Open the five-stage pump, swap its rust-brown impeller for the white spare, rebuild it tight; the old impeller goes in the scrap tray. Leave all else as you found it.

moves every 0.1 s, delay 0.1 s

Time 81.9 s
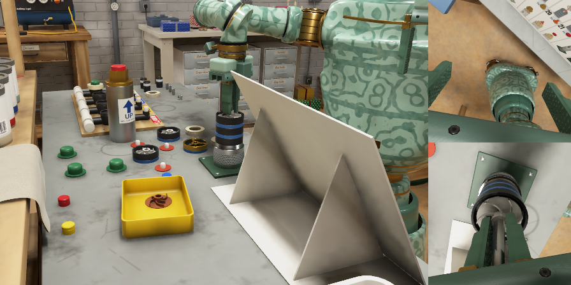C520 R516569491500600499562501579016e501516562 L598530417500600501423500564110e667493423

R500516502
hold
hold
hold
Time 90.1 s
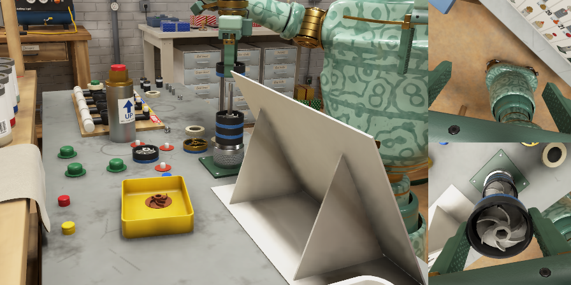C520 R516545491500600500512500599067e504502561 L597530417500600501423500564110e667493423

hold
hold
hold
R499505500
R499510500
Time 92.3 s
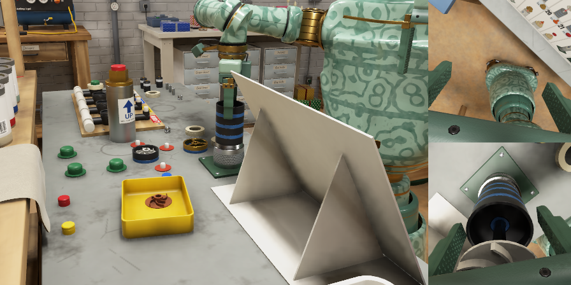C520 R516567491500600500512500599086e501514562 L598530417500600501423500564110e667493423

R500476500
R500462500
R500454500
R500459500
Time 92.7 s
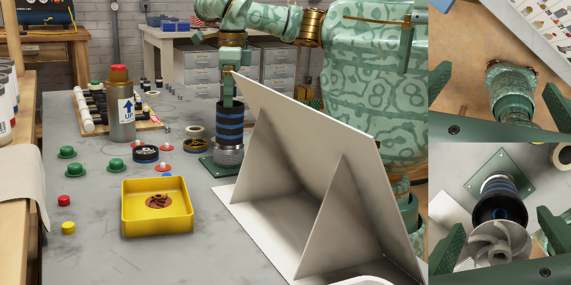C520 R516555491500600500512500599086e503506562 L597530417500600501423500564110e667493423

R500471500
R501485501
hold
hold
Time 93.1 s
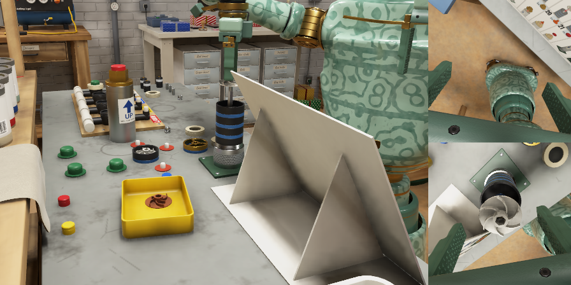C520 R516544491500600500512500599086e504502561 L597530417500600501423500564110e667493423

R500500500
R500499500500500500460
R500499500500500500460
R500500501500500500460
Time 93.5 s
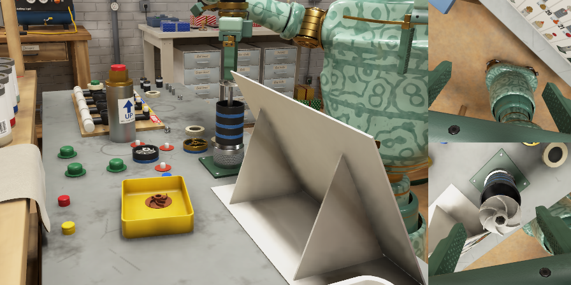C520 R516544491500600500512500599044e504502561 L597530417500600501423500564110e667493423

R501500501500500500473
hold
hold
R500500500
R500505500
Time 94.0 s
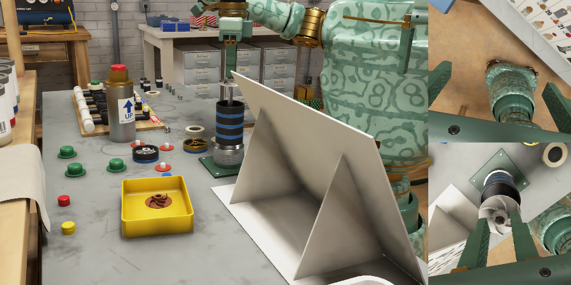C520 R516544491500600500512500599026e504502561 L597530417500600501423500564110e667493423

R501510501
R501512501
R500512500
R500515500
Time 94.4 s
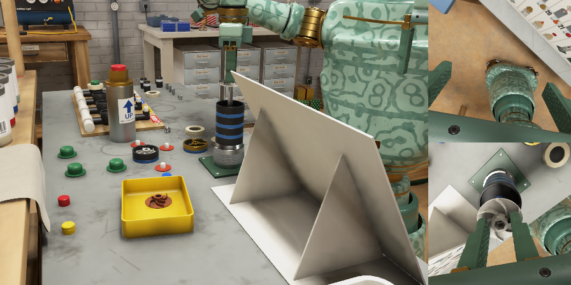C520 R516548491500600500512500599026e503504561 L597530417500600501423500564110e667493423

R501521500500500500500
R501525500
R501526501
R501528501
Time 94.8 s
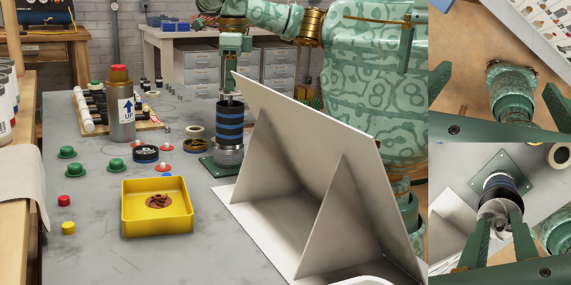C520 R516556491499600499512501599026e502508562 L598530417500600501423500564110e667493423

R501529501
R501526501
R501521501
R501514501
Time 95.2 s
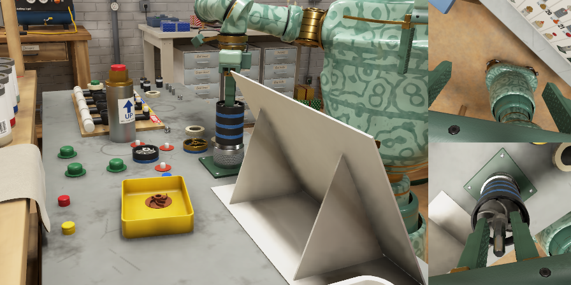C520 R516563491499600499512501599026e501512562 L598530417500600501423500564110e667493423

hold
hold
hold
R501501501
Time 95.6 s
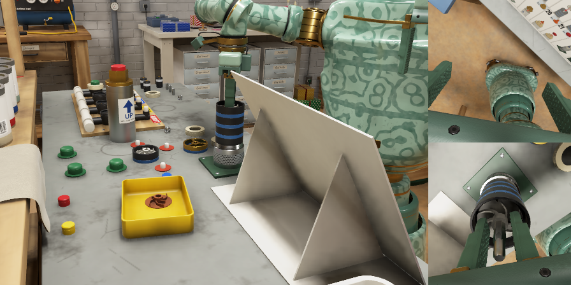C520 R516563491499600500512500599026e501512562 L598530417500600501423500564110e667494423

R501488500
R501467500
R501454501
R498461501
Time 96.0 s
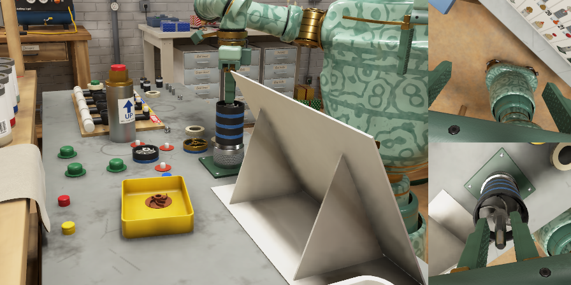C520 R516551491500600500512500599026e503506562 L598530417500600501423500564110e667493423

R492476501500499500500
R483492503500498500500
R473504506500496500517
R464516508500495500500
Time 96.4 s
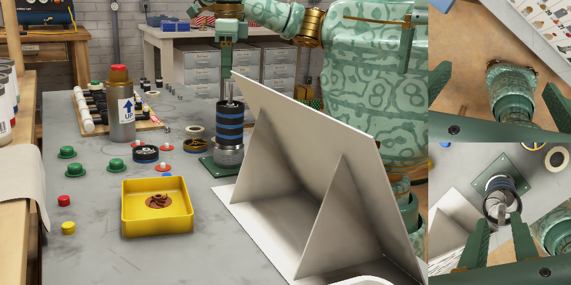C520 R511546492500600500510500600026e503503564 L597530416500600501423500564110e667493423

R458525509500495500529
R456530509501494501500
R458531508501494501519
R460533508500495501500
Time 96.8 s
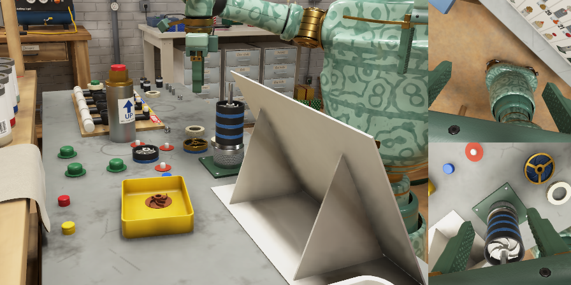C520 R492557495500600500501500600079e502509566 L597530417500600501423500564110e667493423

R460535509500495501503
R461536509500495500500
R463537507500495500500
R465539507500495501500
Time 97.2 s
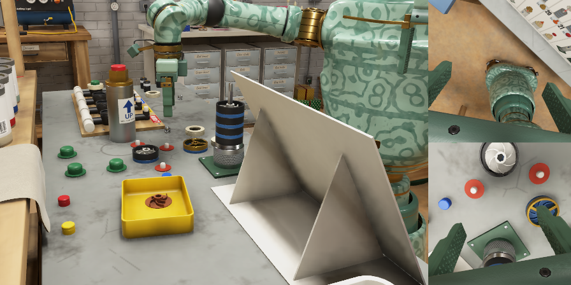C520 R475572498501600500493500600086e500516565 L597530417500600501423500564110e667493423

R469539506499496501500
R479534504499497501500
R488526503
R495514501
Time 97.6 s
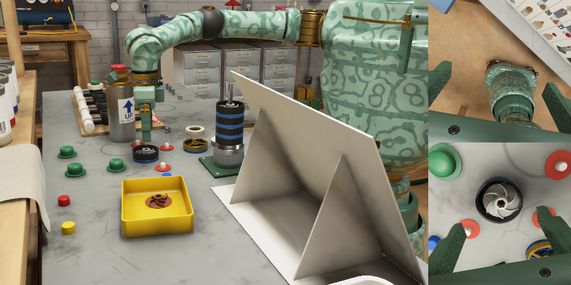C520 R463589500501600500488500599086e500524561 L597530417500600501423500564110e667493423

hold
hold
hold
R501509500
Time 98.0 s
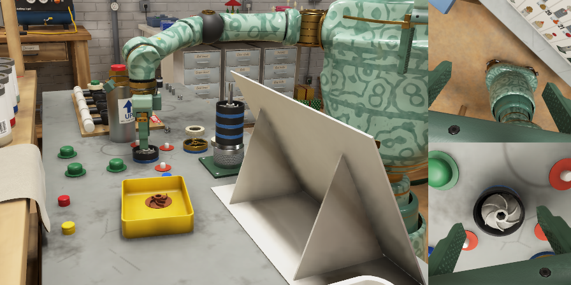C520 R462591500500600500488500599086e500525561 L597530417500600501423500564110e667493423

R501519500
R501522500
R501519500
R500513500
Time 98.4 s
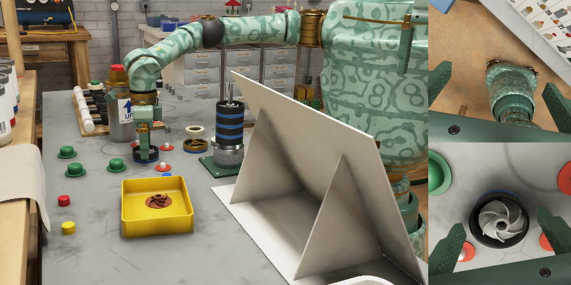C520 R462599500500600500488500599086e501529560 L597530417500600501423500564110e667493423

R500508500
hold
hold
R501499501500500500460
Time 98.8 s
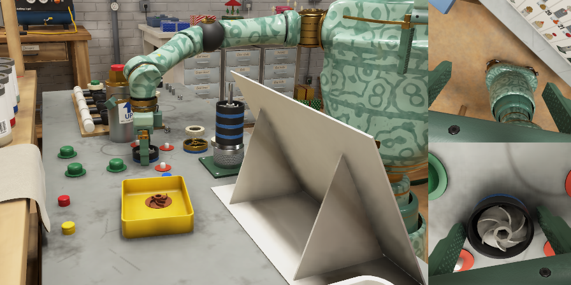C520 R462602500500600500488500599086e501530559 L597530417500600501423500564110e667493423

R501499501500500500460
R500500501500500500460
R500500500500500500490
R500499500500500500490
R500495500500500500490
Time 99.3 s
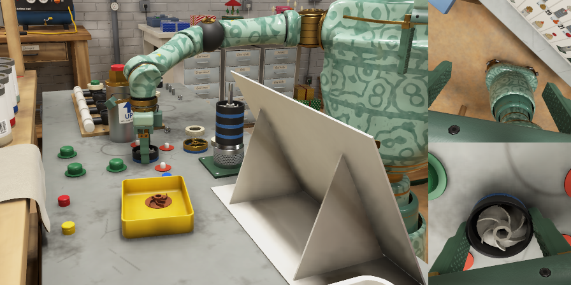C520 R462601500500600500488500599067e501530559 L597530417500600501423500564110e667493423

R500491501
R501489501
R501489500
R500493500
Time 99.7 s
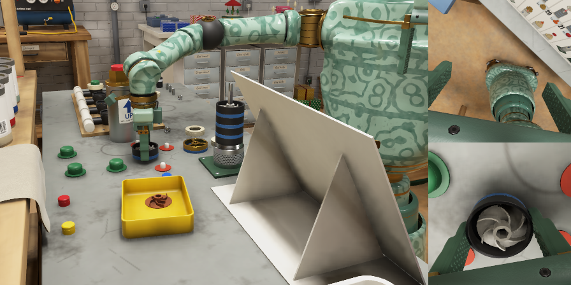C520 R462598500500600500488500599067e501528560 L597530417500600501423500564110e667493423

hold
hold
R501499500
R501497500
R501486500
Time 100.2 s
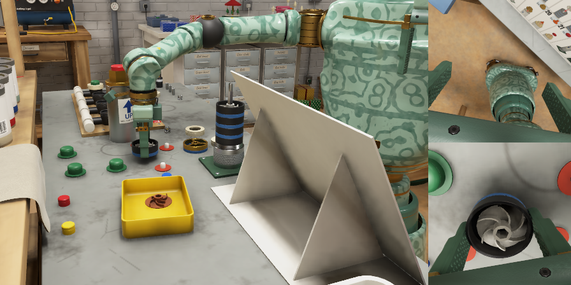C520 R462597500500600500488500599067e501528560 L597530417500600501423500564110e667493423

R503472500
R508459499500501500500
R514452498
R519450497501502500500
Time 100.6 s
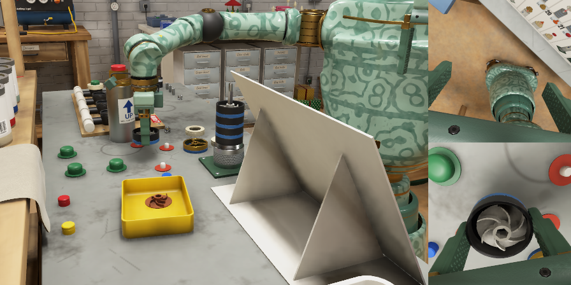C520 R465583499500600499488501599067e500519563 L597530417500600501423500564110e667493423

R523452495501503500500
R528454494500504499500
R532456494500504499500
R535459494500504499500
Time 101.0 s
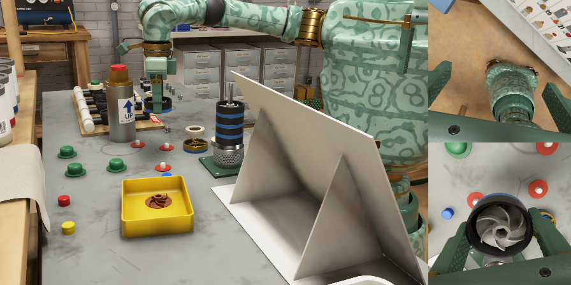C520 R477560497500600500494500600067e501509566 L597530417500600501423500564110e667493423

R538461493500505499500
R541464492500506499500
R544468492500505500500
R547474491500505500500
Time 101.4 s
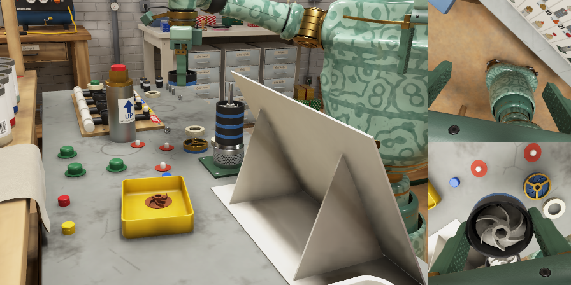C520 R495545494499600500502500600067e504501566 L597530417500600501423500564110e667493423

R548480491500506499500
R543490492500506499500
R535502494500505499500
R524512496
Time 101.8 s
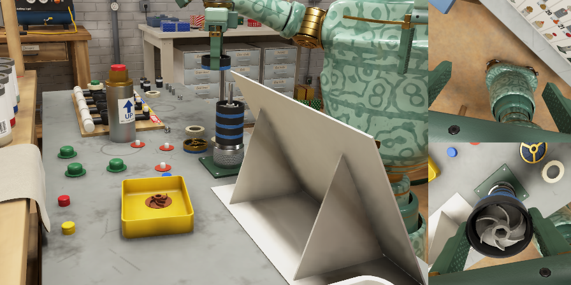C520 R513540491499600500510500599067e505499562 L597530417500600501423500564110e667493423

R513516498
R505511499
hold
hold
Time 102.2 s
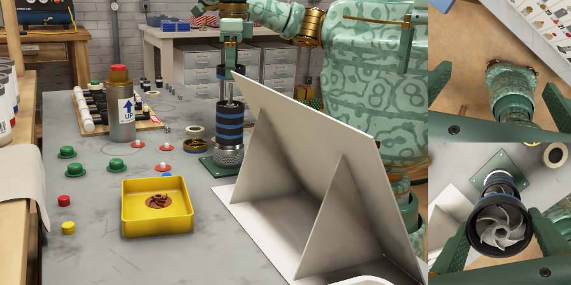C520 R516545491500600500511500599067e504502561 L597530417500600501423500564110e667493423

hold
R500505500500501500500
R499511500
R499511500
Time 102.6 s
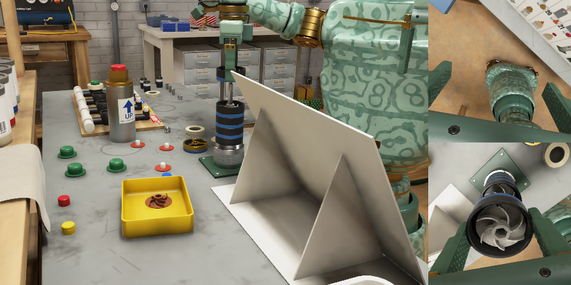C520 R516548491500600500512500599067e504503561 L597530416500600501423500564110e667493423

R500508500
R500507500
R500509500
R501510501
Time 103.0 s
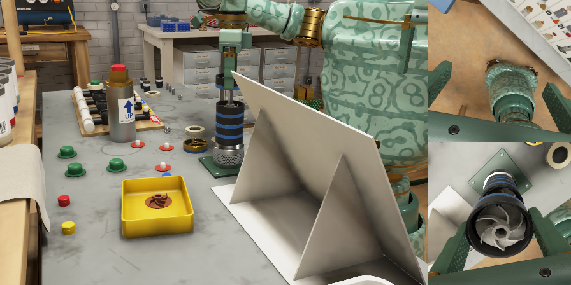C520 R516552491500600500511500599067e503505561 L597530417500600501423500564110e667493423

R502512501
R502515501
R501517501
R500515501
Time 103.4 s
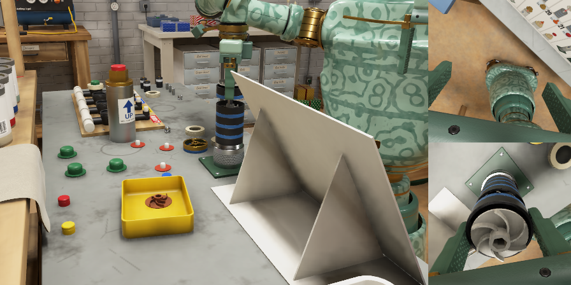C520 R516559491500600500511500599067e502509562 L597530417500600501423500564110e667493423

R500509501500500500519
R501504500
hold
hold
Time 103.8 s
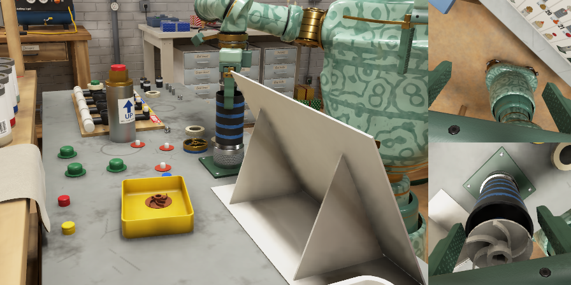C520 R517561491500600500511500599086e502510561 L597530417500600501423500564110e667493423

R500498501
R500491501
R500482501
R500472500
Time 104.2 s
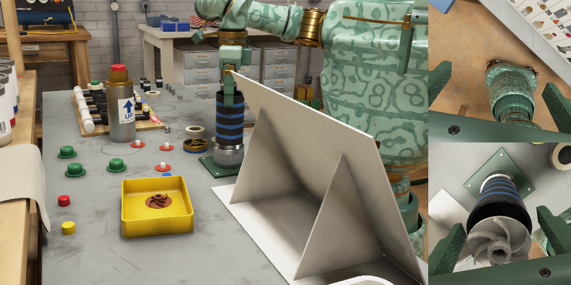C520 R516557491500600500511500599086e502508562 L597530417500600501423500564110e667493423

R500466500
R500471500
R500479501
R500489501
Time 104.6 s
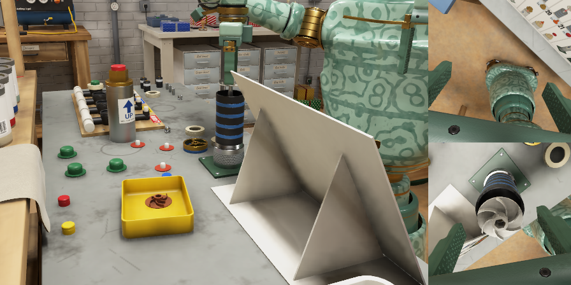C520 R516545491500600500511500599086e504502561 L597530417500600501423500564110e667493423

hold
hold
R500500500500500500460
R500500500500500500460
R500499500500500500460
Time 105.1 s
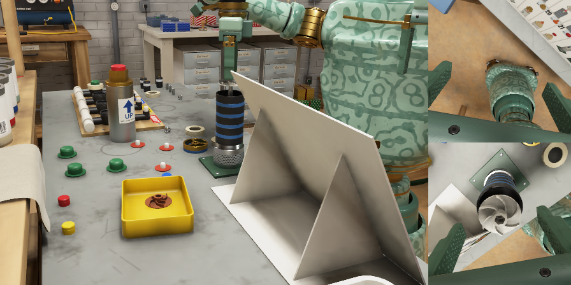C520 R516544491500600500511500599050e504501561 L597530417500600501423500564110e667493423

R501499501500500500476
hold
hold
R500500500
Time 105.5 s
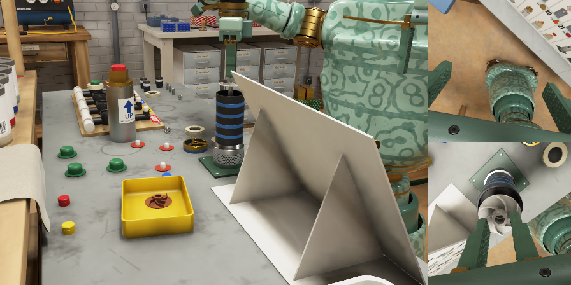C520 R516544491500600500511500599026e504501561 L597530417500600501423500564110e667493423

R500505500
R500510500
R500512501
R501512501
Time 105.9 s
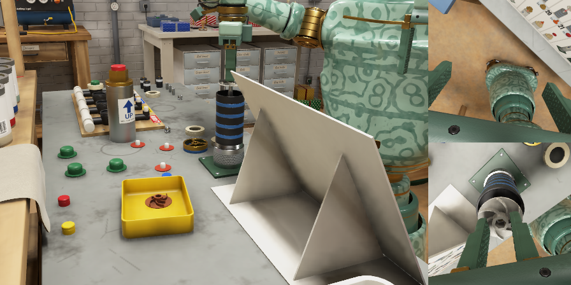C520 R516548491500600500511500599026e504503561 L598530417500600501423500564110e667493423

R501516501
R500522501
R500525501
R501525501
